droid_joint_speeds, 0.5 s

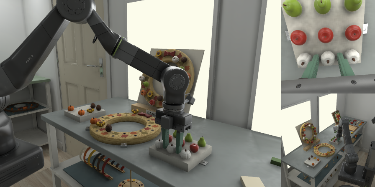R joints 57 55 64 0 61 -43, 337 -553 47, 0 0 -100, -24 -97 0, 40. Torso joints 443. Base. Camera -280 -783 384, 85 48 -23, 49 -87 0

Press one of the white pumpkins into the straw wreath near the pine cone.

[0.00, 0.00, 0.02, 0.00, -0.03, 0.00, 0.83, 0.000, 0.000, 0.000, 0.000]
